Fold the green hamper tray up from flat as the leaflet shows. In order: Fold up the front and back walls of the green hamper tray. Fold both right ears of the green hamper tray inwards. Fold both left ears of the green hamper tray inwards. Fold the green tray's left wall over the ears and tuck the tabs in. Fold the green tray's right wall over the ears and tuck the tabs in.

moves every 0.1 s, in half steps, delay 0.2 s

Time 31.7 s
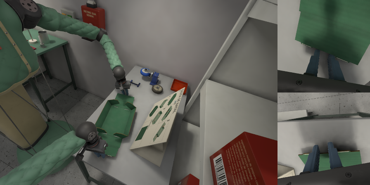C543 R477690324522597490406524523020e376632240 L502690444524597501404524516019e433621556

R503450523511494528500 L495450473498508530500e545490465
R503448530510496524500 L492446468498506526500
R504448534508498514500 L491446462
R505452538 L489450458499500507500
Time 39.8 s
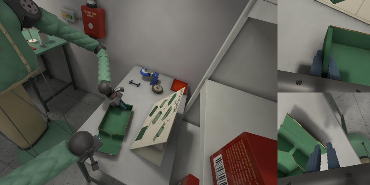C543 R467680321507596527443526422014e364619228 L504691410570570487480502402009e432646538

R497538511507456483500
R500520509504474491500
L498530501
hold
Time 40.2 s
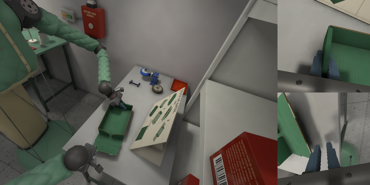C543 R466690322508593536480537409014e361622228 L504691410570571487480502402009e432646538

R499496503 L498530501
hold
hold
R499498503
R500496504
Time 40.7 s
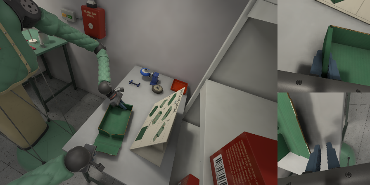C543 R466690322507593537481538409014e361622228 L504691410570571487480502402009e432646538

hold
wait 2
R502500512 L498522501
R503496528 L498516501
R505462538501496506500 L498514501
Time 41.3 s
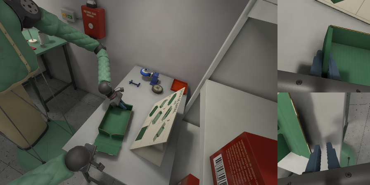C543 R466690322507593537481538409014e362623228 L504691410570571487480502402009e432646538

R507422546499494514500
R510404570489492526500
R514410586475492534526
R516428594460492540500
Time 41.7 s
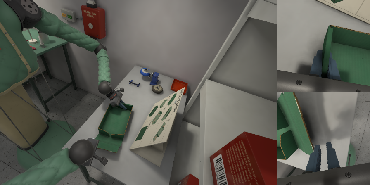C543 R468681330500593536481536409014e373621232 L504691410569571487480502402009e432646538

R516452589451494540536
R513476579463496538500
R510500561487498534500e590492579
R506520545501500531500e562488557
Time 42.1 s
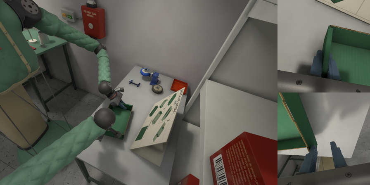C543 R471668348472595510480504402050e404618251 L504691410569571487480502402009e432646538

R506530540505500527500e549500553
R504542532504500520500
R503550523504500516500
R502550517
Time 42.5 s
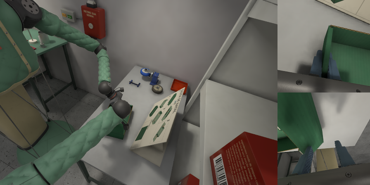C543 R473673357452587510480500402050e414618261 L504691410569571487480502402009e432646538

R500550513499500503495
R500548509
R499544503500500500487
R497540495
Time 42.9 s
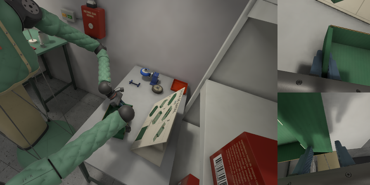C543 R474683361447584510480500402049e416623266 L504691410569571487480502402009e432646538

R495538496
R496528493
R497512495501500497492
R496502488
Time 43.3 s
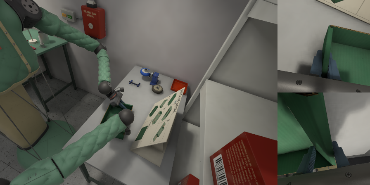C543 R474691361446584510480500402037e415626267 L504691410569571487480502402009e432646538

R495498487500500500490
R494496485500502500478
R496498488497500499500
hold
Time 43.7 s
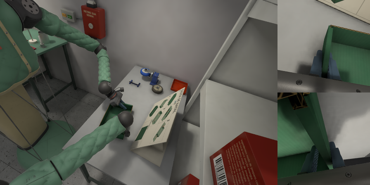C543 R474691358447584512480501402013e413625265 L504691410569571487480502402009e432646538

R498500501
hold
R498500501500500500497
hold
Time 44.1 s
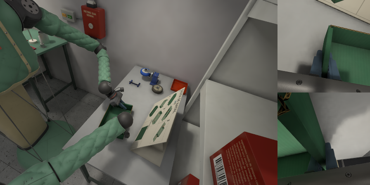C543 R474691357447584510480499402009e413625265 L504691410569571487480502402009e432646538

R498498501501500506500
R496496500500500513500
R494494501501500520500e523494522
R494494501501500522504e530478522 L499516498
R496504500500500518500 L499520498
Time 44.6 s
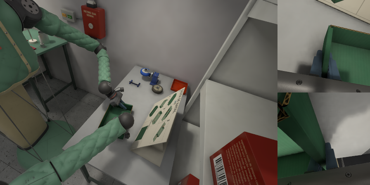C543 R473691357442581511480499402009e415625266 L504691410569571487480502402009e432646538

R496514500 L499524498
R496524500499500512500 L499526498
R496530500 L499528498
R496530500
